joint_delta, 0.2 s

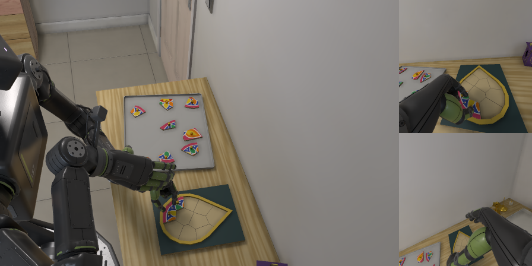R joints 104 48 -69 143 -112 91 -39, 387 -75 449, 33 66 -68, 87 -50 -6, 96, tips 15 -12 123, 21 106 124, 4 106 125, -13 107 122, -28 104 102. L joints 20 17 -57 111 -14 -85 102, 444 20 68, 28 -37 -88, -83 -55 -3, 14, tips 15 -27 124, 15 -67 126, 6 -44 73, -10 -41 65, -22 -39 59. Torso joints 395. Base. Camera 390 -673 1264, 12 63 -77, 99 -9 8

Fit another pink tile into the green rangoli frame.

L516544503535555523468501t500501500i500501500m500500501r500500501l500500500 B500500500
